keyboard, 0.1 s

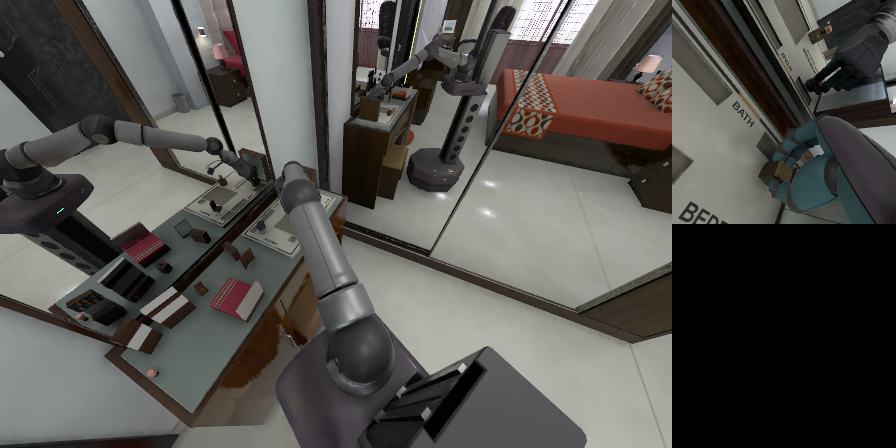R -229 717 831, 21 93 32, -91 6 42, 15, tips 14 31 124, 24 61 125, 6 61 125, -10 43 56, -22 42 51. Base. Head -38 48. Camera 774, 0 75 66, 100 0 0

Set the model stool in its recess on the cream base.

> d1 f1 w1 j1 x14
